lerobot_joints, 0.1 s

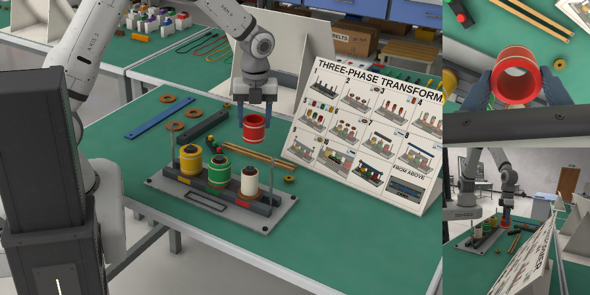R joints 74 27 109 0 44 -62, 197 -484 954, 1 -1 -100, -22 -98 1, 58. Torso joints 505. Base. Camera -971 -178 1620, 84 -16 -52, -18 -98 0
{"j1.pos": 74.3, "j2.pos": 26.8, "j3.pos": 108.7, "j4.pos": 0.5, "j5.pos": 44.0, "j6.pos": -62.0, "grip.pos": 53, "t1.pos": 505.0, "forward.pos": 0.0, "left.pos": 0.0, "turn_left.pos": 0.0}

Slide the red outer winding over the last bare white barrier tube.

{"j1.pos": 80.8, "j2.pos": 21.3, "j3.pos": 113.5, "j4.pos": -0.1, "j5.pos": 44.9, "j6.pos": -70.6, "grip.pos": 43, "t1.pos": 505.1, "forward.pos": -0.1, "left.pos": 0.0, "turn_left.pos": 0.0}
